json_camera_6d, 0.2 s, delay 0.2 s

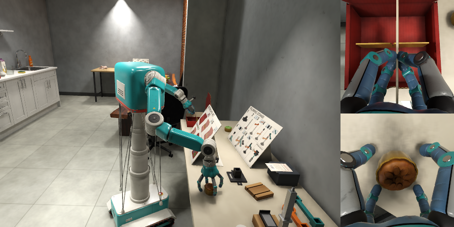R 199 363 1034, 9 96 26, 20 24 -95, 84, tips 0 -49 123, 49 0 123, 0 49 124, -49 0 123. L 207 -8 1877, 61 76 24, 54 -18 -82, 0, tips 0 7 122, 7 0 122, 0 -7 123, -8 0 122. Base. Camera 700, 3 -95 -32
{"right": {"position": [0.199, 0.363, 1.034], "rotation": [0.976, -0.137, 0.171, 0.200, 0.236, -0.951], "gripper": 0.084, "thumb": [0.000, -0.049, 0.123], "index": [0.049, 0.000, 0.123], "middle": [0.000, 0.049, 0.124], "ring": [-0.049, 0.000, 0.123]}, "left": {"position": [0.207, -0.008, 1.877], "rotation": [0.583, -0.630, 0.513, 0.538, -0.175, -0.825], "gripper": 0.000, "thumb": [0.000, 0.007, 0.122], "index": [0.007, 0.000, 0.122], "middle": [0.000, -0.007, 0.123], "ring": [-0.008, 0.000, 0.122]}, "base": [0.000, 0.000, 0.000]}

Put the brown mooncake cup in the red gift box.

{"right": {"position": [0.199, 0.363, 1.034], "rotation": [0.975, -0.137, 0.172, 0.201, 0.236, -0.951], "gripper": 0.069, "thumb": [0.000, -0.040, 0.123], "index": [0.041, 0.000, 0.123], "middle": [0.000, 0.041, 0.124], "ring": [-0.040, 0.000, 0.123]}, "left": {"position": [0.207, -0.008, 1.877], "rotation": [0.583, -0.629, 0.514, 0.538, -0.175, -0.825], "gripper": 0.000, "thumb": [-0.001, -0.015, 0.106], "index": [-0.022, -0.001, 0.098], "middle": [-0.003, 0.028, 0.090], "ring": [0.025, -0.001, 0.091]}, "base": [0.000, 0.000, 0.000]}
